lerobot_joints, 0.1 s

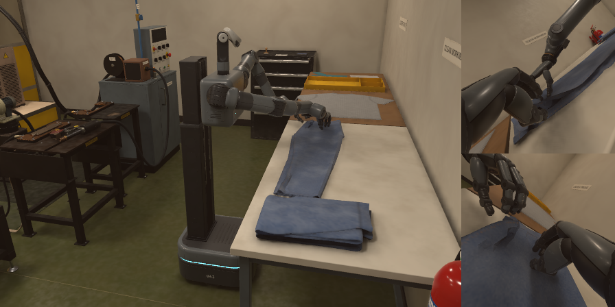R joints 82 -9 -80 46 94 -19 -15, 556 369 846, 10 37 -92, 23 89 38, 15, tips 17 31 124, 25 63 125, 6 63 124, -14 63 121. L joints 8 111 -70 110 58 60 17, 440 432 867, 57 -42 -71, -58 41 -71, 34, tips 17 -24 123, 26 -72 124, 6 -75 124, -15 -74 121. Torso joints 592. Base. Camera 600 -1950 1590, -24 90 -37, 97 25 -2
{"right_j1.pos": 81.5, "right_j2.pos": -9.1, "right_j3.pos": -80.5, "right_j4.pos": 45.7, "right_j5.pos": 94.2, "right_j6.pos": -19.0, "right_j7.pos": -15.1, "right_grip.pos": 16, "right_thumb_x.pos": 16.9, "right_thumb_y.pos": 31.3, "right_thumb_z.pos": 123.7, "right_index_x.pos": 25.0, "right_index_y.pos": 63.1, "right_index_z.pos": 124.8, "right_middle_x.pos": 5.6, "right_middle_y.pos": 62.7, "right_middle_z.pos": 124.3, "right_ring_x.pos": -14.0, "right_ring_y.pos": 63.3, "right_ring_z.pos": 121.2, "left_j1.pos": 8.3, "left_j2.pos": 111.2, "left_j3.pos": -69.5, "left_j4.pos": 110.5, "left_j5.pos": 58.4, "left_j6.pos": 59.7, "left_j7.pos": 16.8, "left_grip.pos": 35, "left_thumb_x.pos": 17.2, "left_thumb_y.pos": -23.5, "left_thumb_z.pos": 122.9, "left_index_x.pos": 25.8, "left_index_y.pos": -72.2, "left_index_z.pos": 124.2, "left_middle_x.pos": 5.6, "left_middle_y.pos": -75.0, "left_middle_z.pos": 124.1, "left_ring_x.pos": -15.0, "left_ring_y.pos": -73.6, "left_ring_z.pos": 120.9, "t1.pos": 591.7, "forward.pos": 0.0, "left.pos": 0.0, "turn_left.pos": 0.0}

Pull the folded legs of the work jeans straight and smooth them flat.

{"right_j1.pos": 81.1, "right_j2.pos": -9.7, "right_j3.pos": -79.9, "right_j4.pos": 44.7, "right_j5.pos": 94.8, "right_j6.pos": -19.3, "right_j7.pos": -16.6, "right_grip.pos": 20, "right_thumb_x.pos": 16.1, "right_thumb_y.pos": 27.4, "right_thumb_z.pos": 124.6, "right_index_x.pos": 24.6, "right_index_y.pos": 63.2, "right_index_z.pos": 124.8, "right_middle_x.pos": 5.6, "right_middle_y.pos": 62.7, "right_middle_z.pos": 124.3, "right_ring_x.pos": -13.8, "right_ring_y.pos": 63.4, "right_ring_z.pos": 121.2, "left_j1.pos": 8.7, "left_j2.pos": 110.0, "left_j3.pos": -69.0, "left_j4.pos": 110.1, "left_j5.pos": 58.1, "left_j6.pos": 58.9, "left_j7.pos": 16.7, "left_grip.pos": 38, "left_thumb_x.pos": 16.3, "left_thumb_y.pos": -19.9, "left_thumb_z.pos": 123.6, "left_index_x.pos": 25.8, "left_index_y.pos": -72.8, "left_index_z.pos": 125.0, "left_middle_x.pos": 5.6, "left_middle_y.pos": -73.8, "left_middle_z.pos": 124.2, "left_ring_x.pos": -15.2, "left_ring_y.pos": -73.7, "left_ring_z.pos": 120.5, "t1.pos": 591.4, "forward.pos": 0.0, "left.pos": 0.0, "turn_left.pos": 0.0}
